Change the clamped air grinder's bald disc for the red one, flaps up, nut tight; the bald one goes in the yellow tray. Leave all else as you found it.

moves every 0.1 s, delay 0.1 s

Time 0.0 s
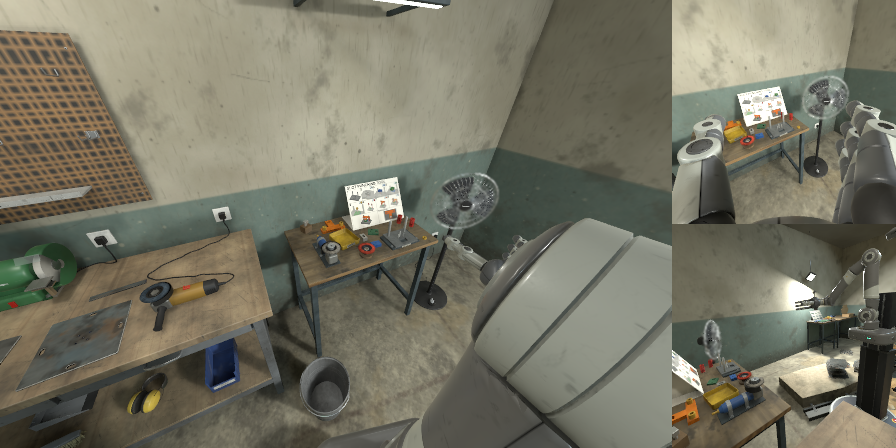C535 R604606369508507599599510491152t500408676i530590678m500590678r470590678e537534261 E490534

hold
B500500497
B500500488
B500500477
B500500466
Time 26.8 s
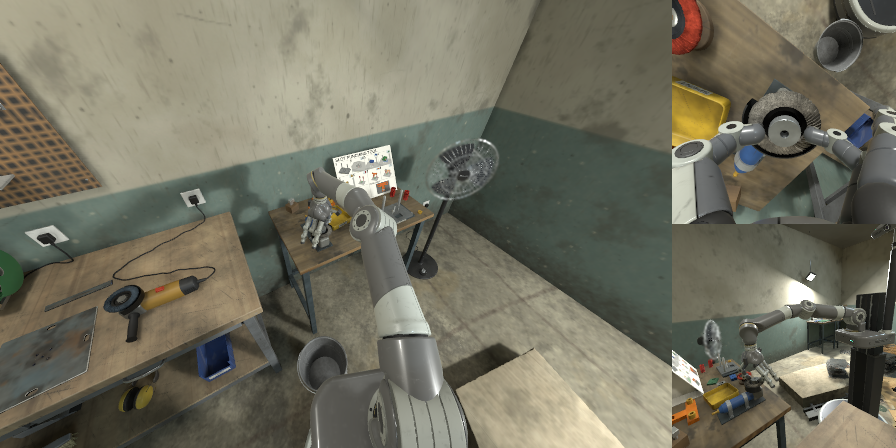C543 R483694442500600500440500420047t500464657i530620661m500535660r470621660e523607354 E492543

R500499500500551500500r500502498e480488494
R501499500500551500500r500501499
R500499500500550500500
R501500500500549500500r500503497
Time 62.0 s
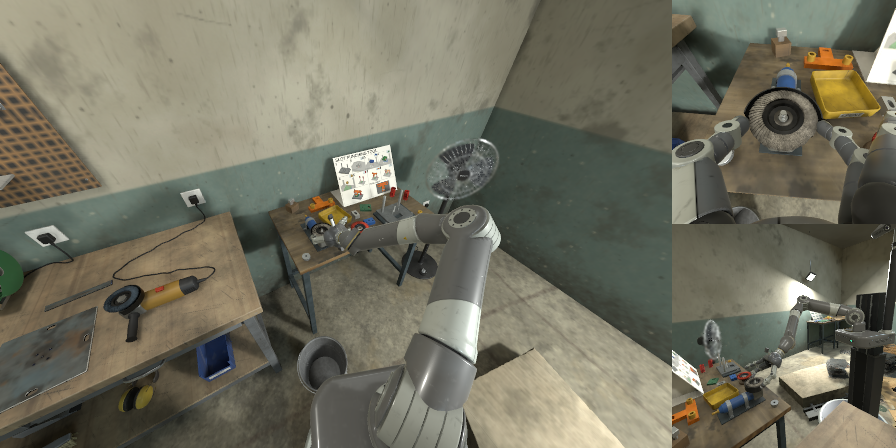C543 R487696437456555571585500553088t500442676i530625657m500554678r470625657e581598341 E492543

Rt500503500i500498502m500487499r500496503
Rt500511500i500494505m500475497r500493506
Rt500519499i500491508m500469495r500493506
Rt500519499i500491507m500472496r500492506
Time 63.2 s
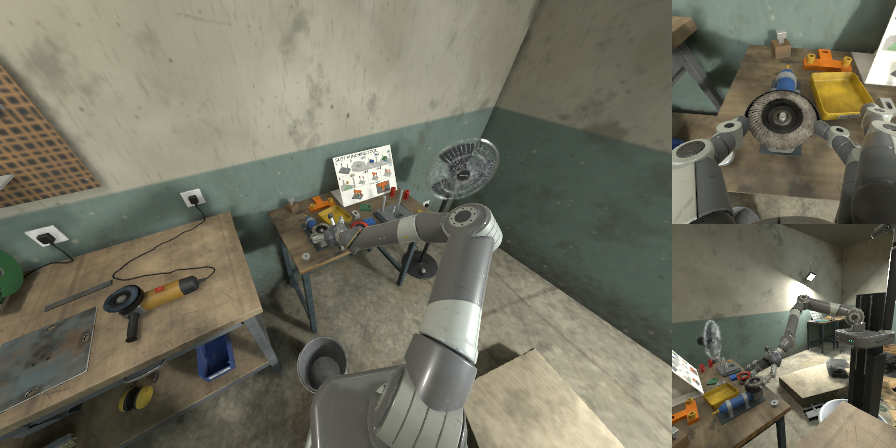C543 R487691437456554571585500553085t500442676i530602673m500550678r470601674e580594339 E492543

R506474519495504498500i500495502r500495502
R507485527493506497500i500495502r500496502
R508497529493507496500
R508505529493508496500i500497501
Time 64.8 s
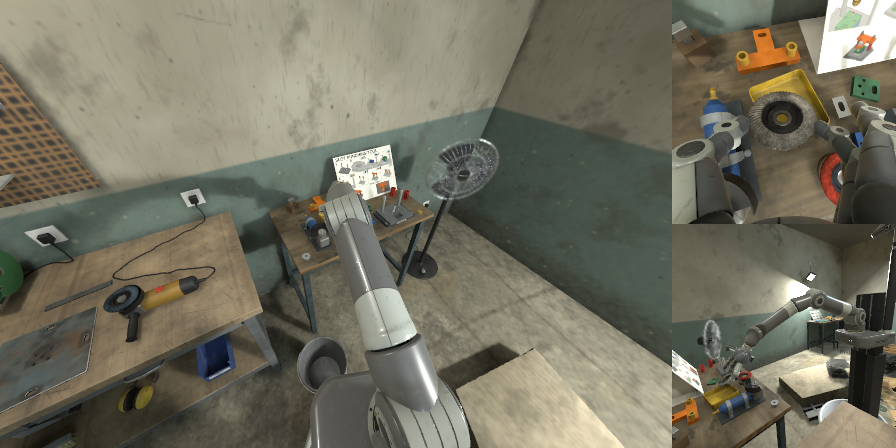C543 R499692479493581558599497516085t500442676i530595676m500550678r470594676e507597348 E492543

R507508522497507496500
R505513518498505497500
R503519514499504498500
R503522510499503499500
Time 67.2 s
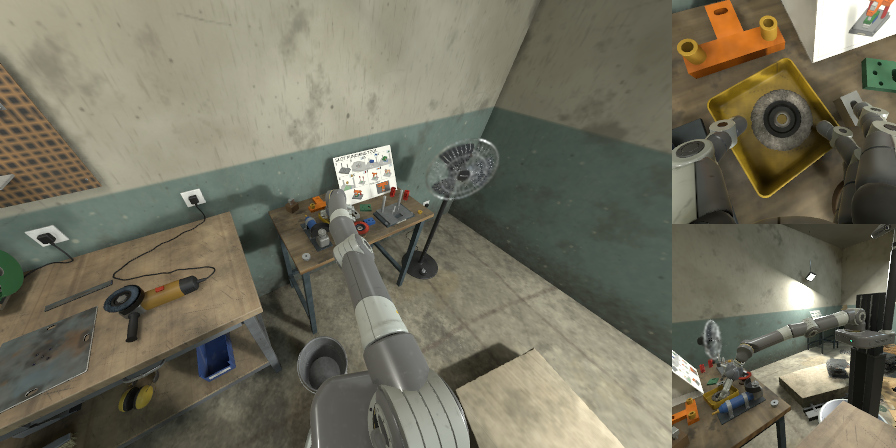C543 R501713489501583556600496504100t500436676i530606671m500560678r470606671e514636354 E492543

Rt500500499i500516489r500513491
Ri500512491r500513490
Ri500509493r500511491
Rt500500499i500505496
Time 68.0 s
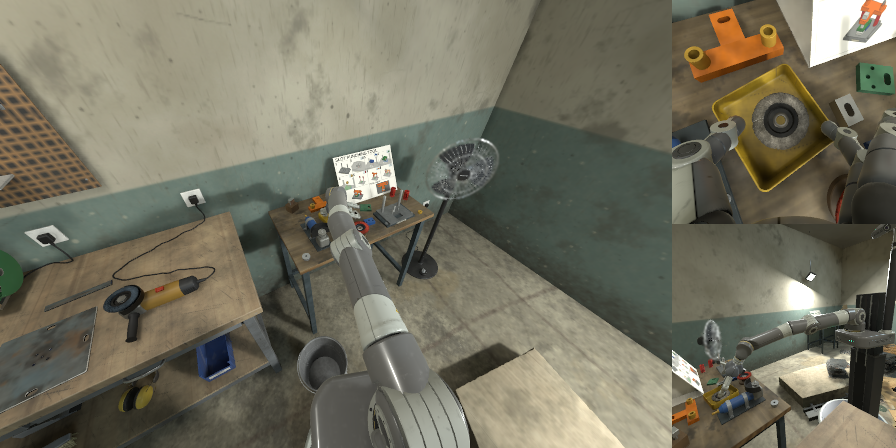C543 R502706489501582557600496504105t500435675i530624658m500563678r470625657e511626354 E492543

R516491485m500503500
R518493482i500502498
R523494476500500501500
R529495471500501501500
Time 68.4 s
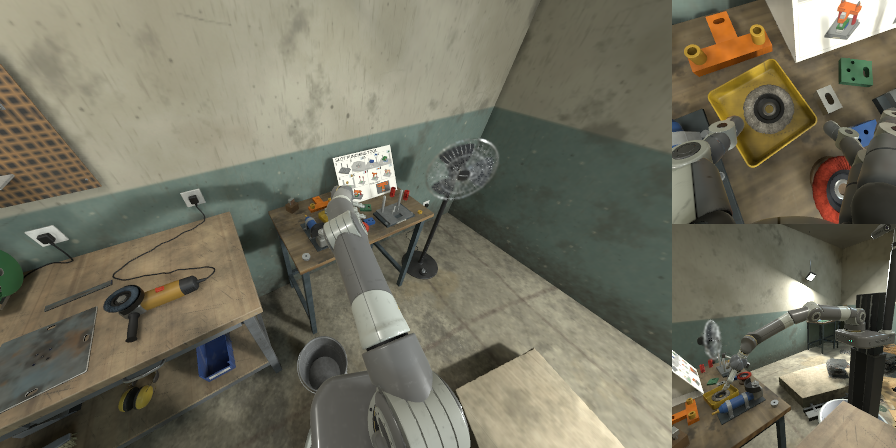C543 R511703480500582557600498504109t500433675i530623659m500565678r470625657e508606350 E492543

R534495467
R535496465499501501500
R535496466
R533497468499501501500
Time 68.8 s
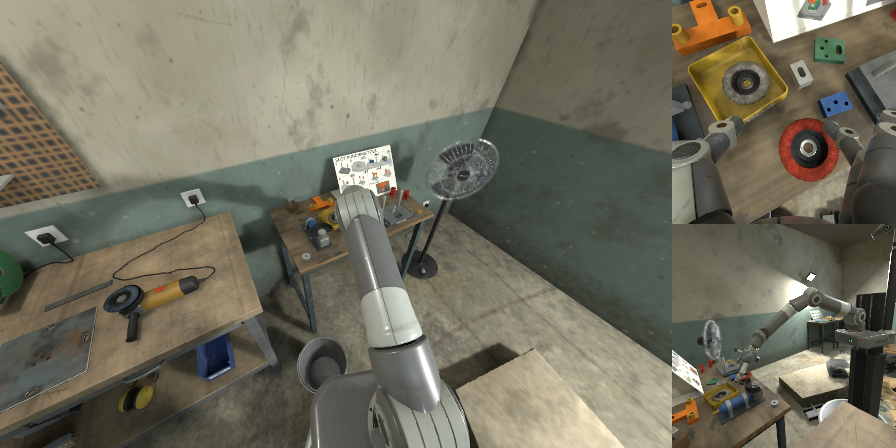C543 R525700466500582558600499502109t500433675i530623659m500565678r470625657e518586346 E492543

R524501477
R514507487500500501500
R506507494
hold
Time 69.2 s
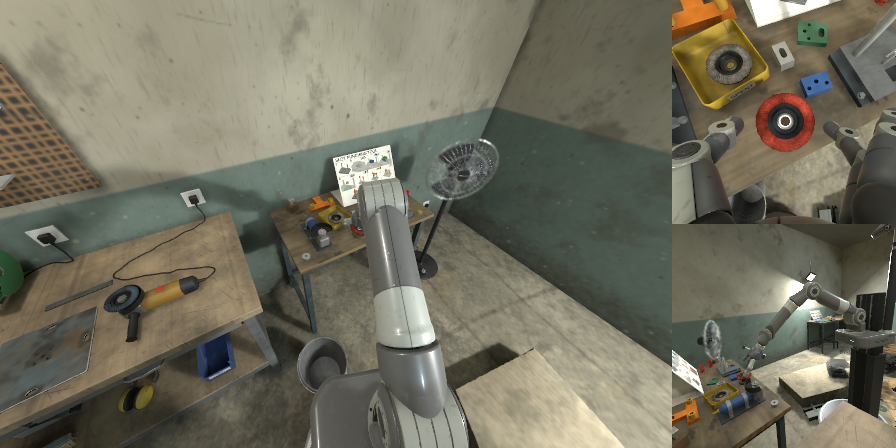C543 R533702459499582558600500502109t500433675i530623659m500565678r470625657e527580344 E492543

R500499500
hold
hold
hold
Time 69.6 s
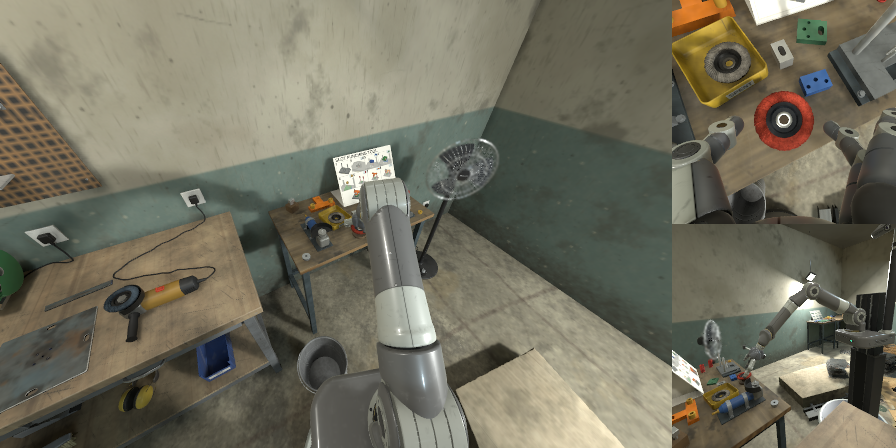C543 R533702459499582558600500502109t500433675i530623659m500565678r470625657e527580345 E492543

R501508499t500502500i500502498m500499500
R501517499t500506501i500500499m500492501r500498502
R502519499t500502500i500502498m500497500r500500499
R502514499t500505501i500502498m500493501r500498501
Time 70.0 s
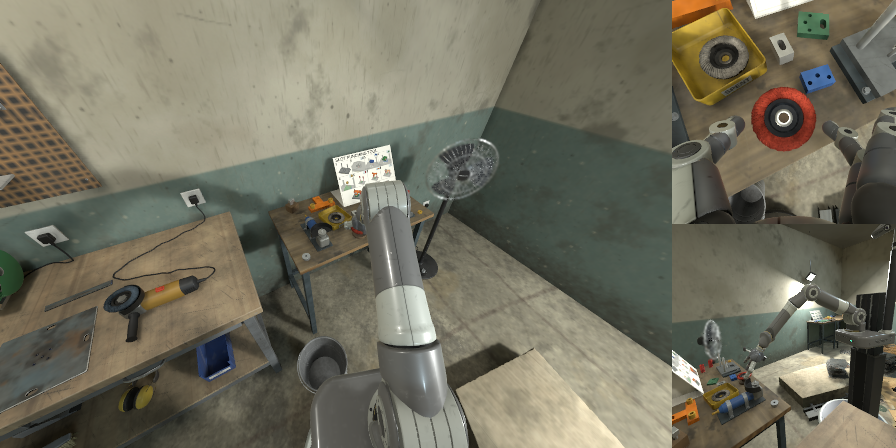C543 R533708458499582557600500502101t500436676i530620661m500561679r470624657e529584346 E492543

R501507499t500499500i500503497m500502499r500500499
Ri500505496r500505496
Rr500505496
Rt500503500i500505496m500496500r500505495
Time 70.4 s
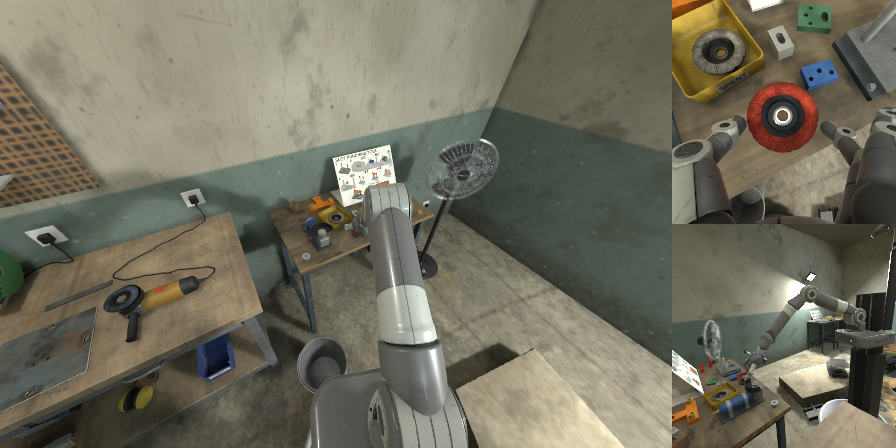C543 R533710458499582558600500502103t500436676i530622660m500562678r470622660e530585347 E492543

Rt500512500m500487500
Rt500513500
Rt500501500m500496500
Rt500503500i500498501m500490500r500498502
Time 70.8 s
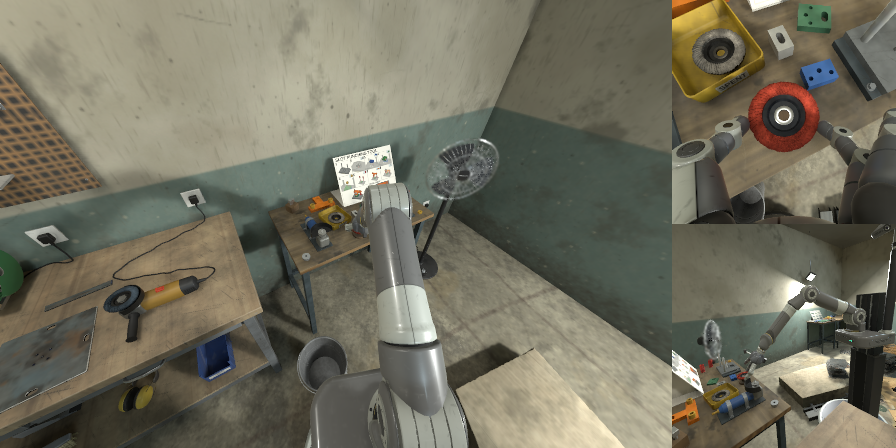C543 R533710458499582558600500502091t500442676i530625657m500556678r470624657e530585347 E492543

Rt500511499i500494505m500478498r500495504
Rt500519499i500493506m500469496r500493506
Ri500492506m500472496r500492506
Rt500524498i500492506m500468495r500492506
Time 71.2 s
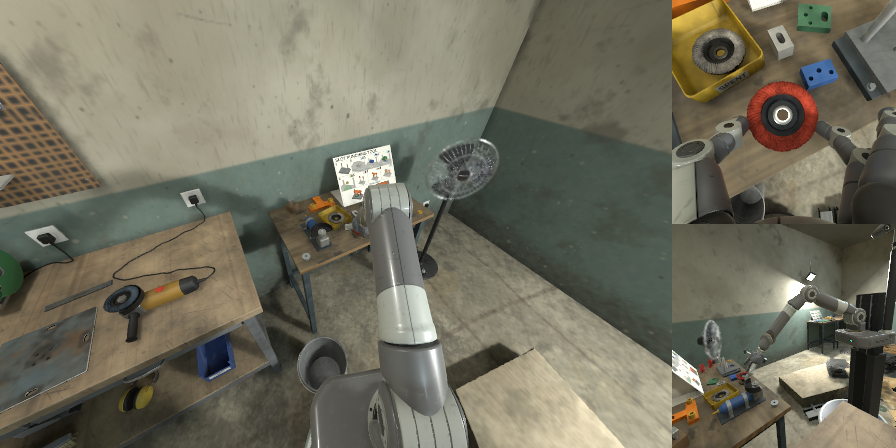C543 R534710458499582558600500502088t500441676i530618663m500552678r470618662e530585347 E492543

Ri500492506r500492506
Ri500492505r500492505
R500497500i500492505r500492505
R500483500i500492505r500492505
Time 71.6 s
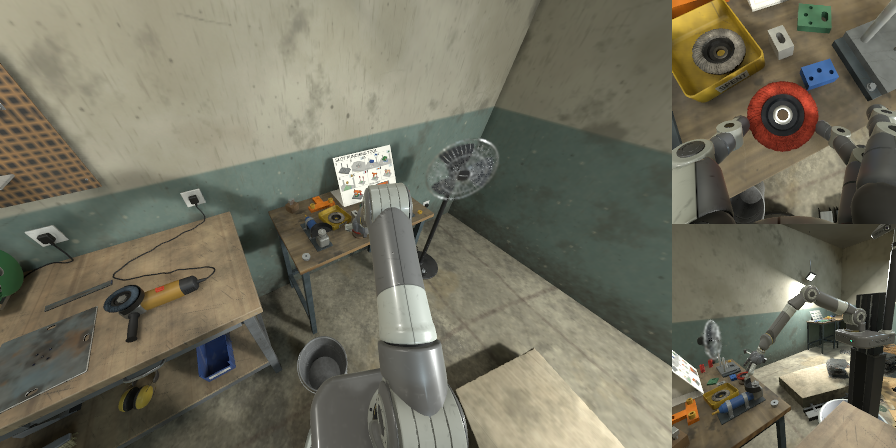C543 R533709458499582558600500502087t500442676i530608670m500552678r470608669e530584347 E492543

R498467499i500492505r500492505
R486460494499496500500i500492505r500492504
R473465488498491500500i500494503r500492504
R461475483498487500500r500493504
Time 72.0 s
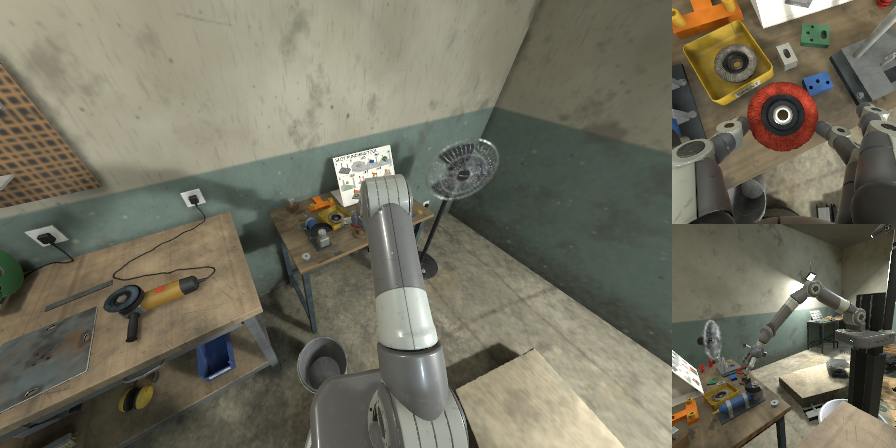C543 R527695456495582557600500509087t500442676i530599675m500552678r470599674e527574341 E492543

R455485480499485500500
R453489479499484500500i500498501
R452489479499484500500
R451489479500483500500
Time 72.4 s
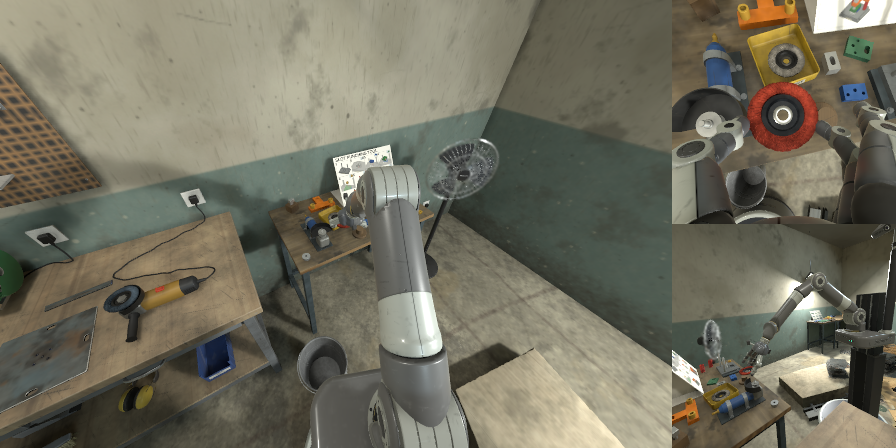C543 R510689447484583554596500529087t500442676i530597676m500553678r470595677e527568336 E492543

R453490480501484501500
R461492483501486501500
R470496487500489501500
R481506492500493501500
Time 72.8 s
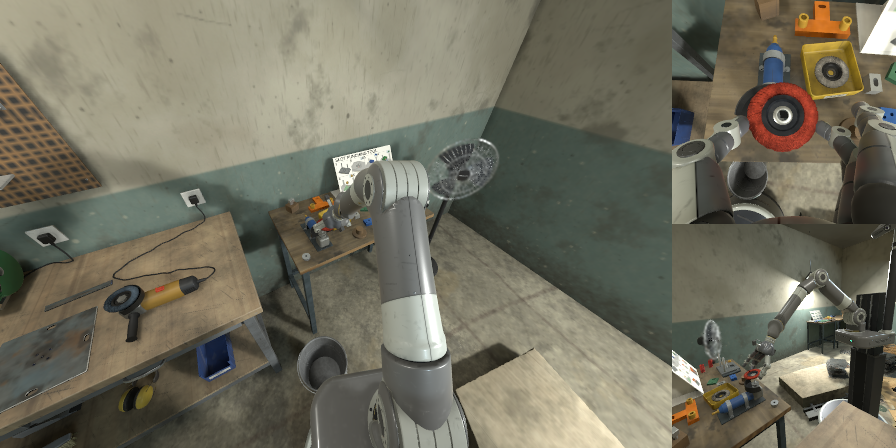C543 R489685438472582549586499551088t500442676i530596676m500553678r470595677e528563333 E492543

R492513497
R499510499
R500503500500500501500
hold
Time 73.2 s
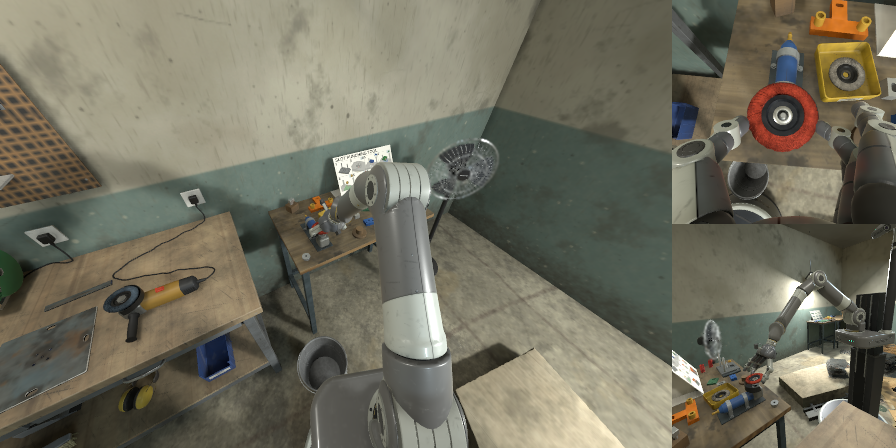C543 R487689437470582549585500553088t500442676i530596676m500553678r470595677e530565335 E492543

hold
hold
R500501500
R500503501
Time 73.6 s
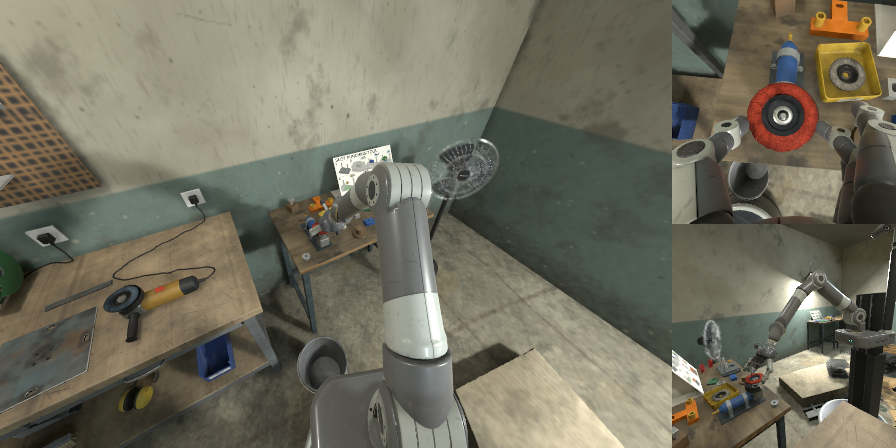C543 R487689438470582549585500553088t500442676i530596676m500553678r470595677e530566335 E492543

R500505501
R500505501
R501505500
R501505499
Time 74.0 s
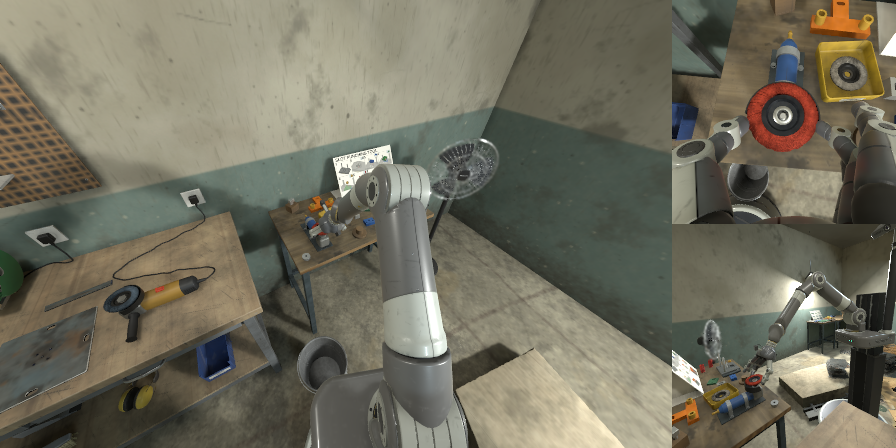C543 R487692438470582549585500553088t500442676i530596676m500553678r470595677e531567336 E492543

R500505499
R500504500
R500504500
R501504500
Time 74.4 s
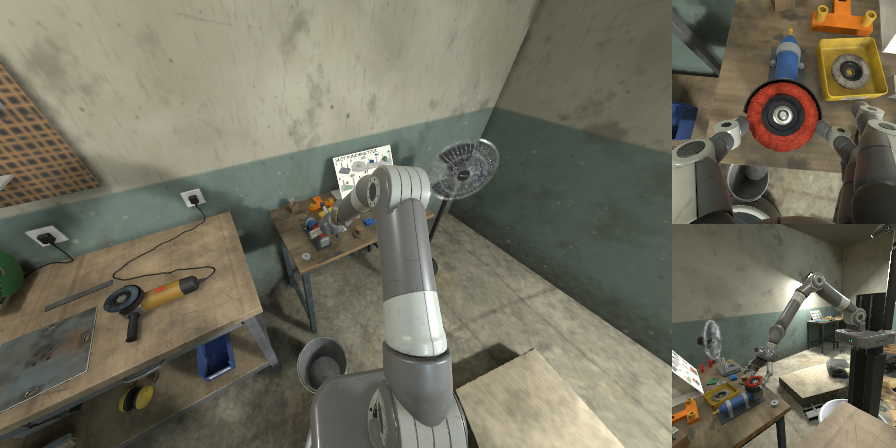C543 R487694438470582549585500553088t500442676i530596676m500553678r470595677e531568337 E492543

R500505500
R500504500
R500503500
R500500500
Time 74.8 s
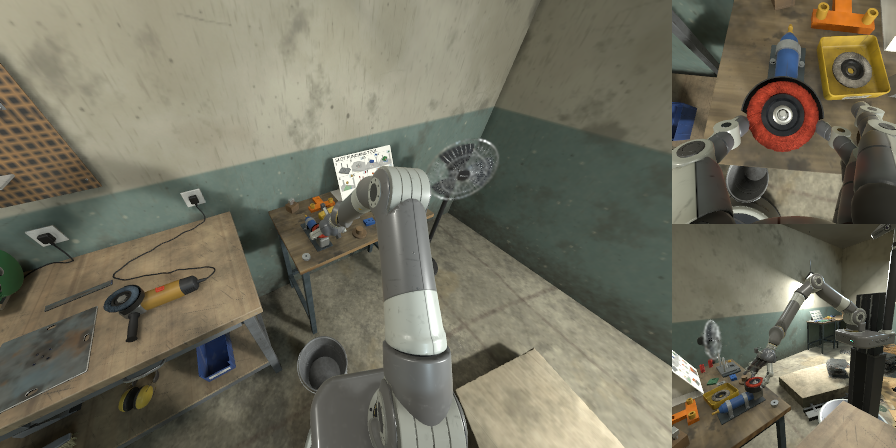C543 R487695438470582549585500553088t500442676i530596676m500553678r470595677e532569338 E492543

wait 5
Rt500517499m500476497
Rt500506500m500492500
Rt500499500m500501500
Rt500498500m500502500
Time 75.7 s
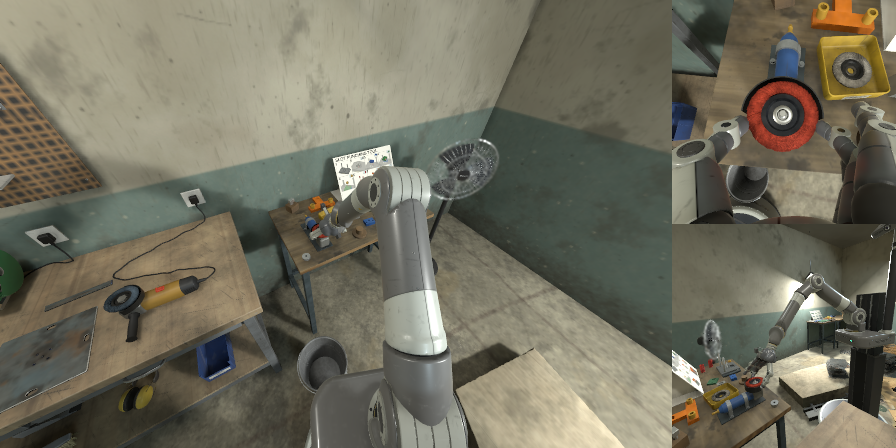C543 R487695438470582549585500553090t500441676i530596676m500554678r470595677e532569338 E492543

Rt500498500m500502500
hold
hold
hold
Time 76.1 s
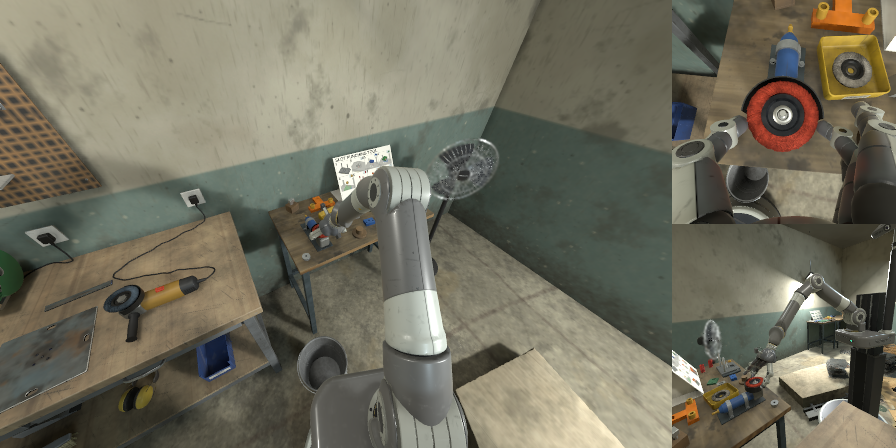C543 R487695438470582549585500553094t500439676i530596676m500556678r470595677e532569338 E492543

hold
R499486499500498498500
R497475497500494495500t500491500i500529481m500496500r500530480
R491479493500483488500t500499500m500488496
R485491489499472481500m500488495
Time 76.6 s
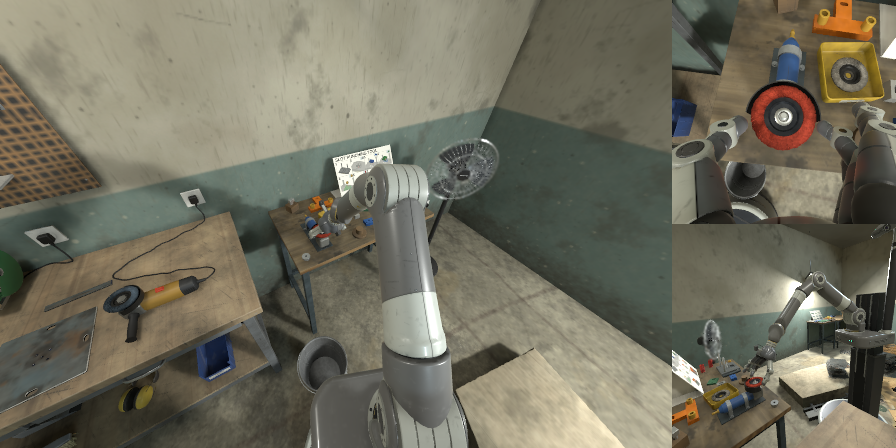C543 R486689437471583547580495559095t500435676i530610669m500554678r470608669e526565334 E492543

R482497488498465477500t500502500m500488490
R481500487497462477500t500502500m500489485
R482501486496461478500t500506499m500495492
R482501486495460480500t500511499m500496492
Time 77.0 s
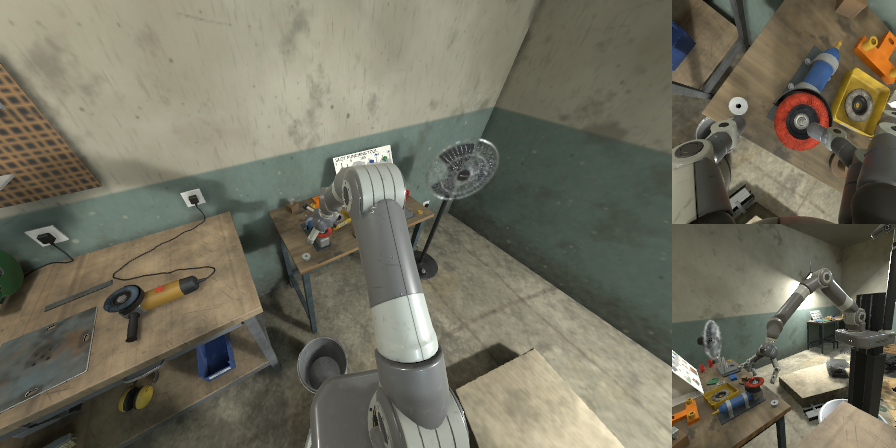C543 R478688431479593531533477592077t500436676i530623659m500537665r470624657e515566333 E492543

R481500487494460482500t500514500
R481501487493459484500t500513498
R481502486492458486500t500512493
R482505487491460488500t500512488
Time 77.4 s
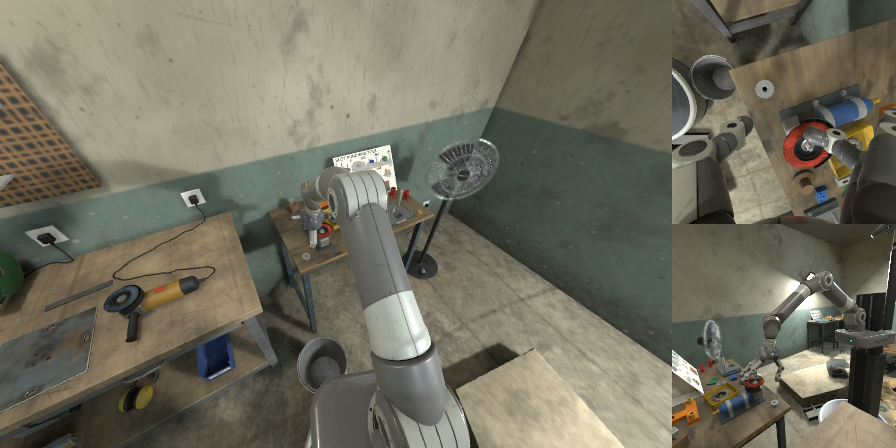C543 R470688424491599512467485593061t500450675i530623659m500535660r470624657e509573336 E492543

R485519490492469492500t500511484
R490535493494479495500t500511494i500500499m500493498r500498502
R495543496497489497500t500499500i500502498m500499500r500501500
R498541499t500500498i500502498m500501501
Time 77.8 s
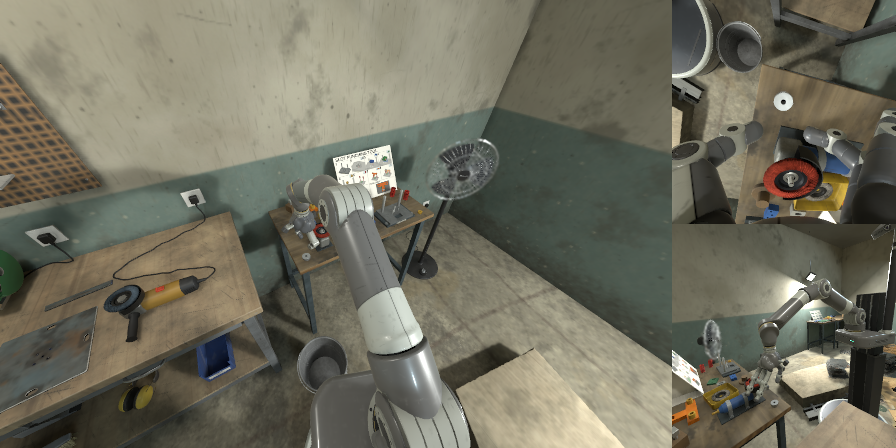C543 R465699420500600500430500572045t500464662i530622660m500532659r470624657e504586342 E492543

R500533500t500501499i500503497m500498500r500499501
R501524500t500500496i500505496m500502500r500499500
R501513500r500501499
Rt500499498i500504496r500503497
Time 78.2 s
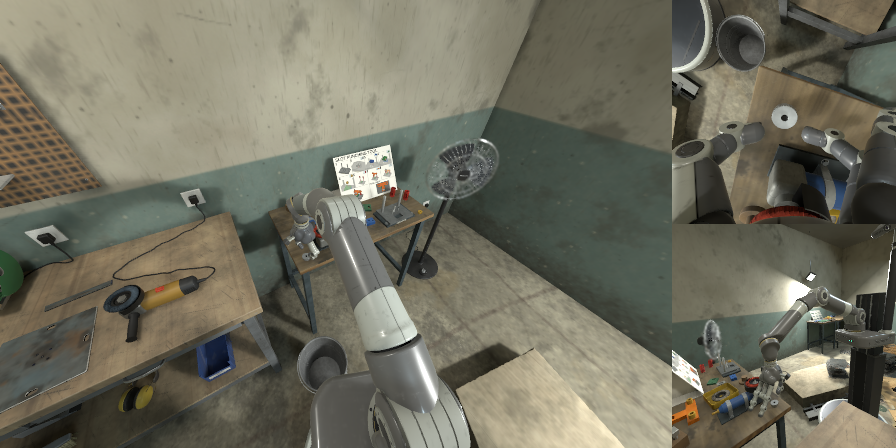C543 R465712420500600500430501571045t500464660i530623659m500532660r470622660e503592344 E492543

R500499500i500501499
Rt500500499
R500501500
R500508500
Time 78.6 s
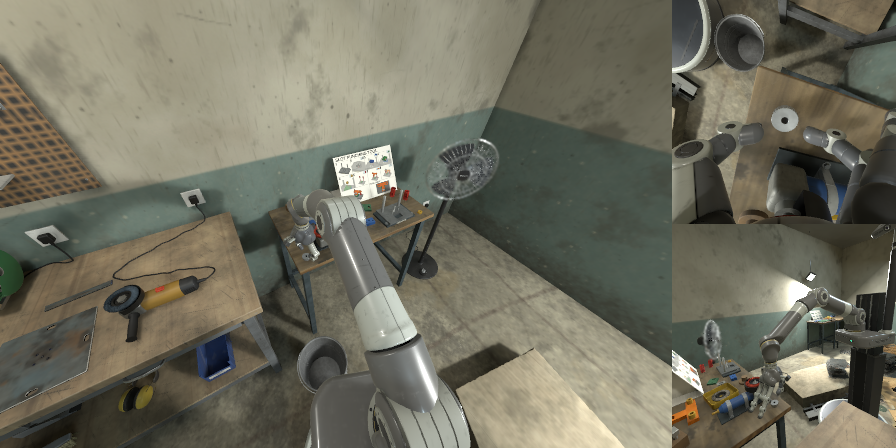C543 R465712420500600500430500571048t500463658i530625657m500534660r470622659e503592345 E492543

R499516500
R499518500
R499516500
R500509500
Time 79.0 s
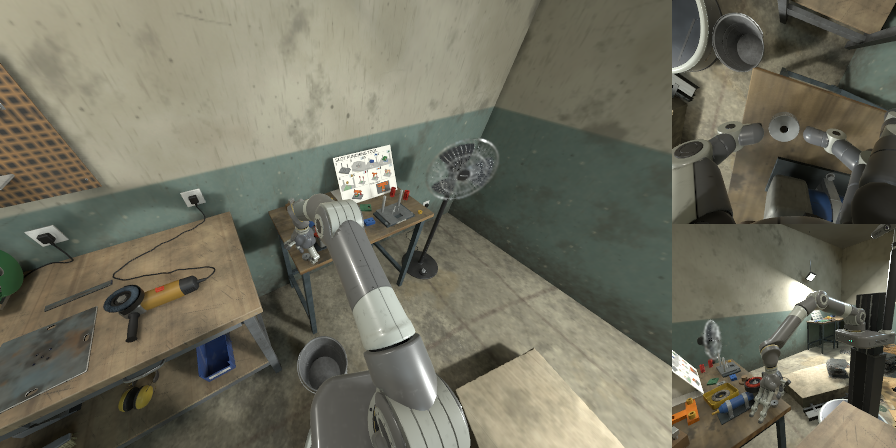C543 R464719420500600500430500571048t500463658i530625657m500534660r470622659e503597346 E492543

hold
hold
Rt500504500m500496501r500503497
hold
Rt500504500m500495500
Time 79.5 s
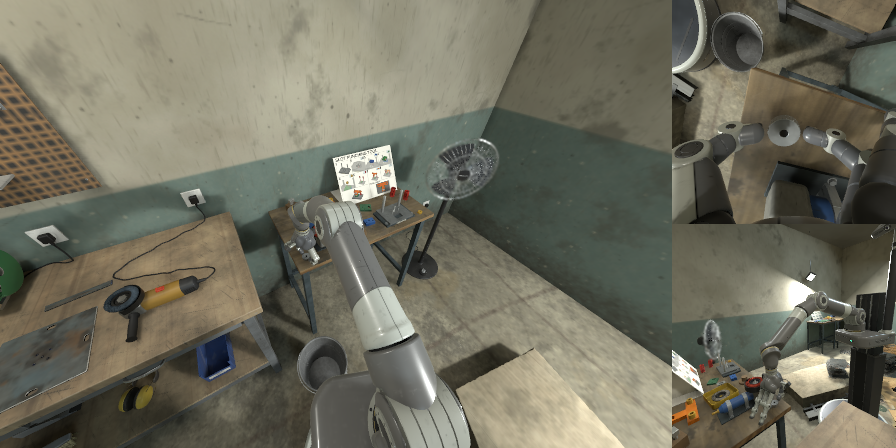C543 R464720420500600500430500571043t500465658i530625657m500532660r470622660e502597346 E492543

Rt500504500m500495500r500503497
Rt500506500m500495500
Rt500503499i500499501m500496499r500503497
Rt500507497i500495504m500488495r500500499
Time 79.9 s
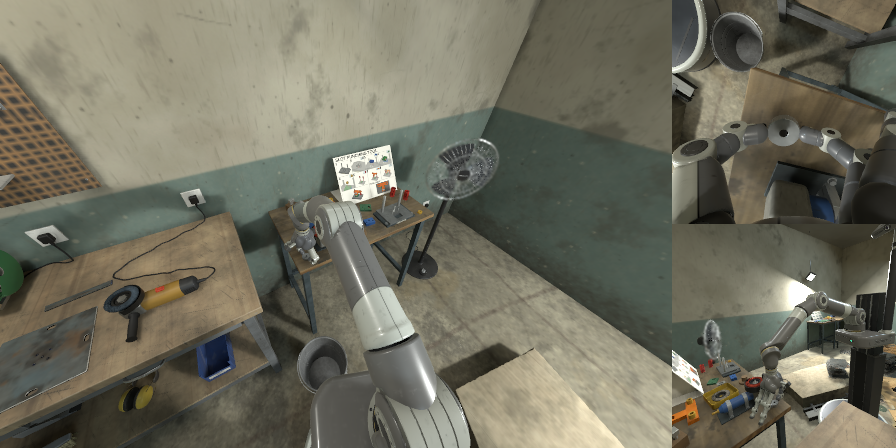C543 R464720420500600500430500571035t500469658i530625657m500528661r470621660e502597346 E492543

Rt500512494i500493506m500479489r500497502
Rt500514493i500493506m500477488r500494505
Rt500514494i500492506m500478490r500494504
Rt500513495i500492506m500480491r500496503
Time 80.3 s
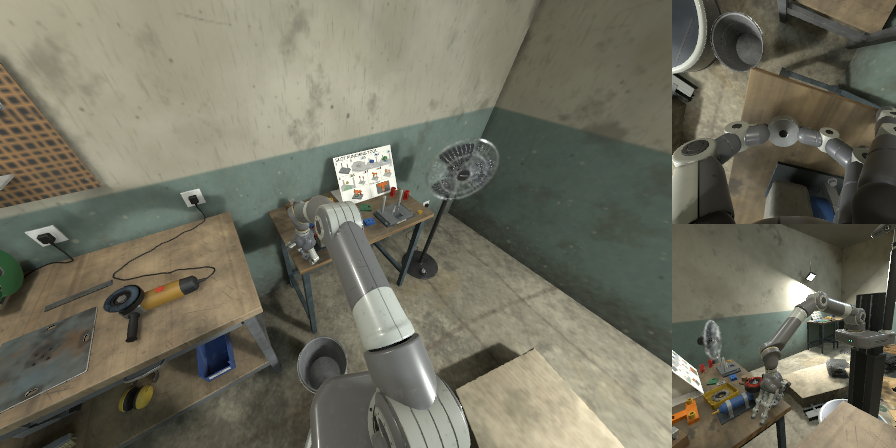C543 R464720420500600500430500571032t500471657i530617663m500526659r470613667e502597346 E492543

Rt500512495i500492506m500482492r500496503
Rt500511496i500492505m500483493r500494504
R500496500t500509496i500492505m500486494r500497502
R500482500i500493504m500487495
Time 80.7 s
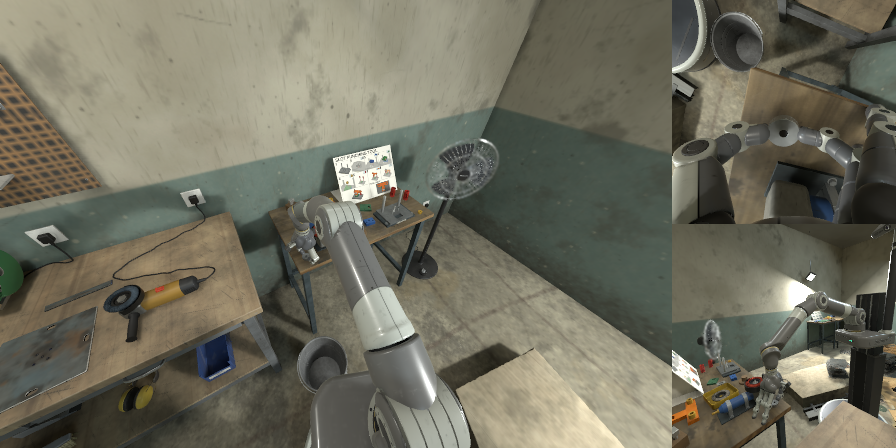C543 R464720420500600500430500571032t500471658i530607670m500526660r470607671e503597346 E492543

R500465500t500508497i500493504m500488495r500499501
R501453500500499500500i500494503r500498501
R503450502500494500500t500507497i500495503m500489495r500498501
R509460509499479500500i500496502m500489496
